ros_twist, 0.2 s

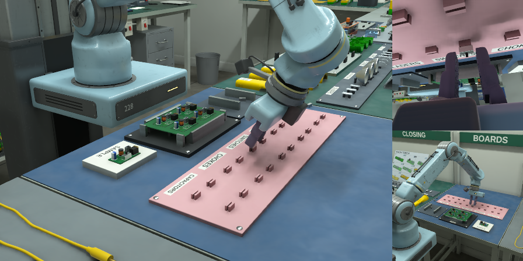R 563 -130 28, -43 0 -90, 0 -100 0, 21. Base. Camera 840 -764 319, -50 78 -38, 84 54 0

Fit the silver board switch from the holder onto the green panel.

twist: {linear: {x: -0.009, y: 0.000, z: 0.010}, angular: {x: 0.03, y: -0.94, z: -0.01}}
gripper: {position: 0.021}
cmd_vel: {linear: {x: 0.000, y: 0.000}, angular: {z: 0.00}}
